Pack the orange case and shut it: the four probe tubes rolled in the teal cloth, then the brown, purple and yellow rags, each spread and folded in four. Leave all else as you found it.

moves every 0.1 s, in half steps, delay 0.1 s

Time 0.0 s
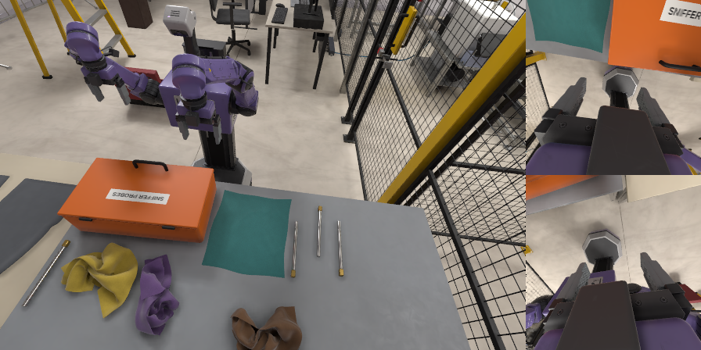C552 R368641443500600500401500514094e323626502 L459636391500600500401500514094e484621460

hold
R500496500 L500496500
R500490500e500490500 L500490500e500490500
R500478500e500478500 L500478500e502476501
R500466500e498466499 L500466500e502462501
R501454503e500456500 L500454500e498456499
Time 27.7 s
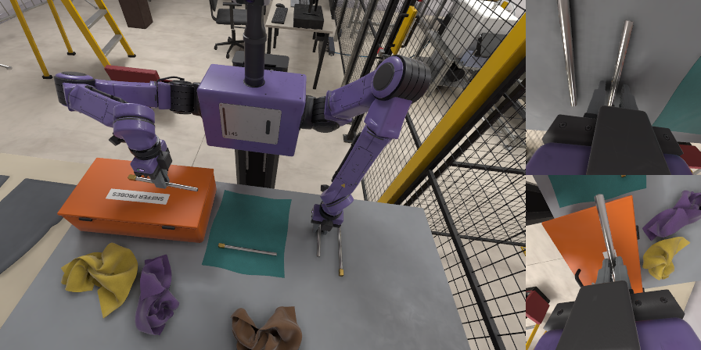C552 R436643351500600499486499401010e373605403 L562703346500600500401500517028e579569372

hold
hold
L500500500500500500472
L499500502
L499500502500498500500
hold
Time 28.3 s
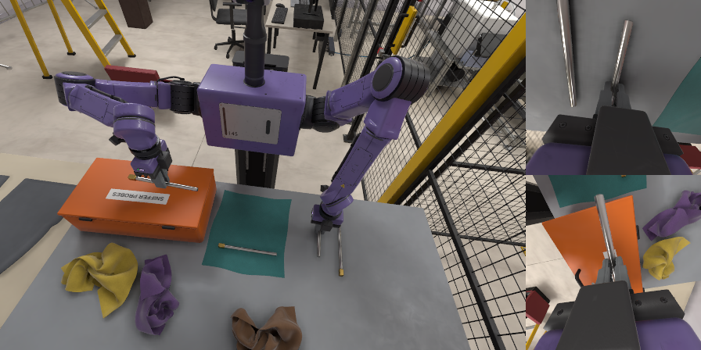C552 R436643351500600499486499401010e373605403 L562703347500600500401500517010e579569372

hold
L500492500
L500480500
L500462500
L497446501500502500500
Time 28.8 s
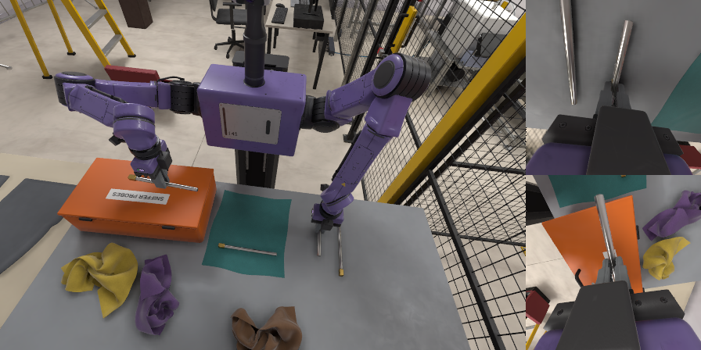C552 R436643351500600500486500401010e373605403 L562700346500600500401500516010e581568375

L486434497500512500500
L470432492500522500500
L455452487501532498500
L445476485501536498500
L442494483502538501500
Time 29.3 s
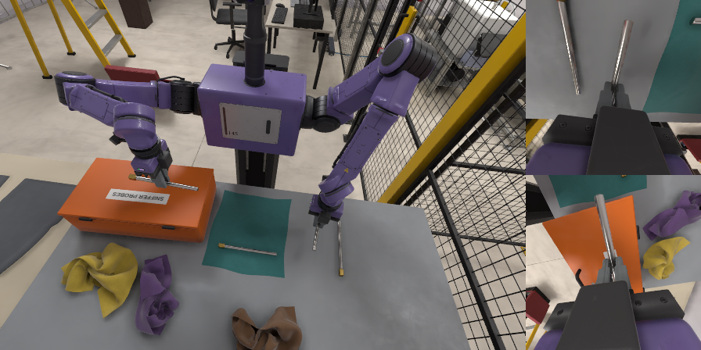C552 R437643351500600499486499401010e373605403 L556688345500600500405501530010e585564384

L440498482502540501500e497516470
L442498483499540502500
L442496483499540502500
L441496485499540502500
L441496485500540500500
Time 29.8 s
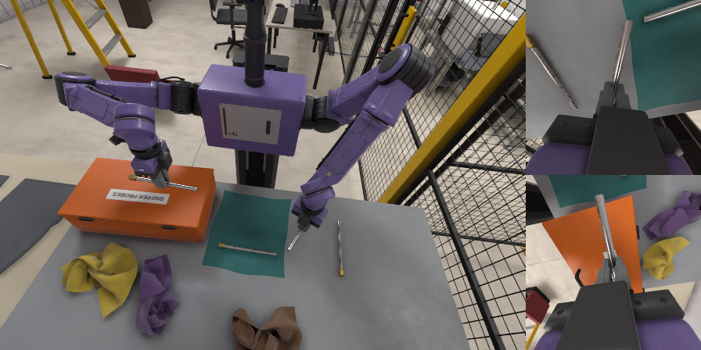C552 R436643351500600499486499401010e373605403 L542687341500600500421500561010e582567376

L441498485500542500500
L442496483500540500500
L442496483499540502500
L442496483499540502500
L442498483499540502500e485522466
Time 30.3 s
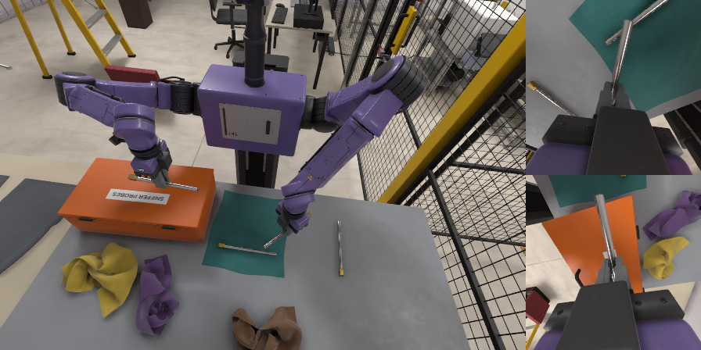C552 R436643351500600499486499401010e373605403 L528686337501600500444500583010e576571369

L442498483500540500500
L442496483500540500500
L441498485500540500500
L442500487499540502500
L442504487499540502500
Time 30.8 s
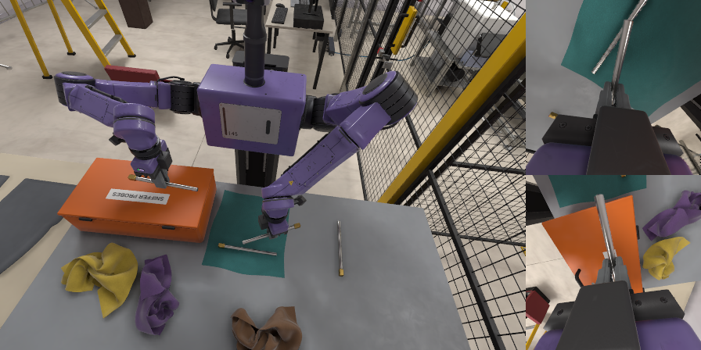C552 R436643351500600499486499401010e373604403 L515686333501600500473500596010e571576362

L442510487499542502500
L441516489500540500500
L443522490500540500500
L444528491500538500500e467542468
L456540494499530502500
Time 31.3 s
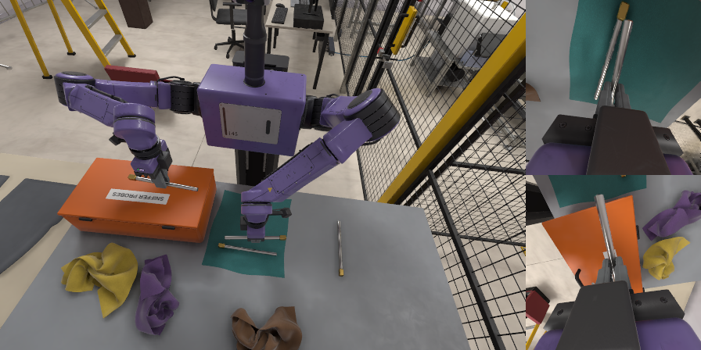C552 R436643351500600499486499401010e373604403 L503689331501600500502500600010e564581356

L472550498499520502500
L487546498499510502500
L496534498
hold
hold
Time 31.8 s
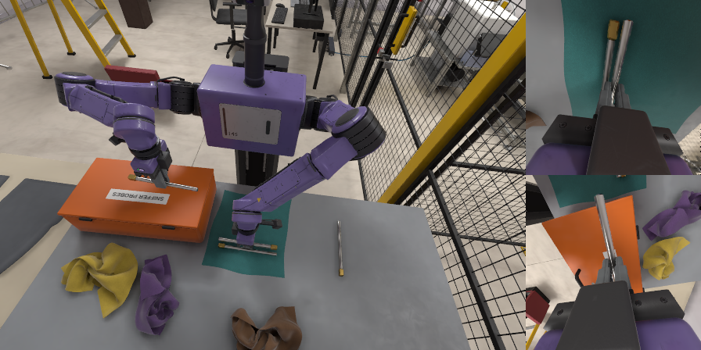C552 R436643351500600499486499401010e373605403 L498699330500600500514500599010e558589351

hold
L501502503
L501504503500500500510
L499502502502500501505
L500500500
L500500500500500500500
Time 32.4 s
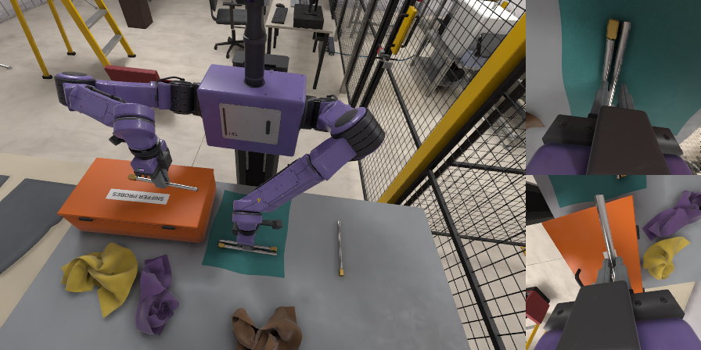C552 R436643351500600499486499401010e373605403 L498699330500600500514500599015e558590351

L500498500500500500505
L502492501
L503480499500500500504
R507500499 L505462498
R514502498 L512444499500504500504
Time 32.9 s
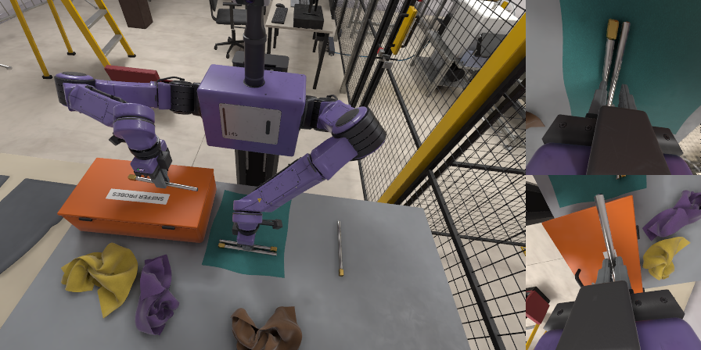C552 R436643351500600499486499401010e373605403 L498698330500600500514500599024e559589351

R529506494e510500474 L529438501500512500500
R545508491501498498500 L549442499500524500500e568480520
R562512486 L564462500500534500500e579492516
R578514482499500497500 L573480500500540500500e582506513
R587516482499500497500 L575494501501542498500
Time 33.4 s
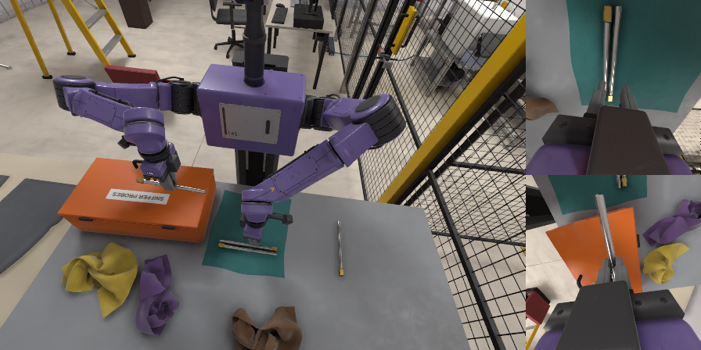C552 R445645349501600500486500401010e378603394 L507685330500600500529500596028e574584356

R587516482 L575496501501542498500
R587518482500500496500 L573498500501542498500
R585518481498500495500 L573498500500542500500
R587516482e556498445 L573498500500542500500
R587516482e560502445 L573496500500542500500
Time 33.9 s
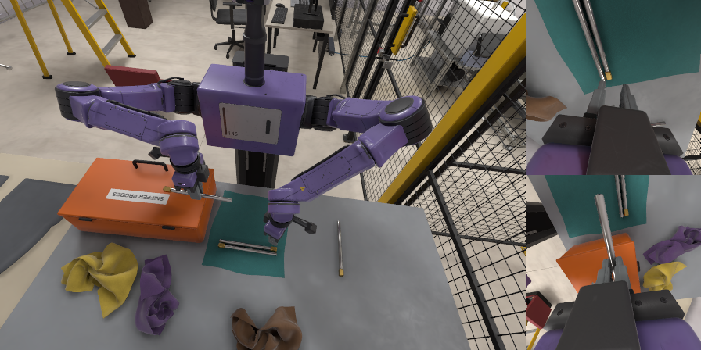C552 R463649345502600500486500401010e387600383 L522685330500600500556500583028e588586360

R587516482500500496500 L573496500501542498500
R587518482 L572498502501542498500
R585520481 L574498503501542498500e570538539
R583526480497500496500 L573496500500542500500e569538545
R576538481 L575498501500542500500e566542548
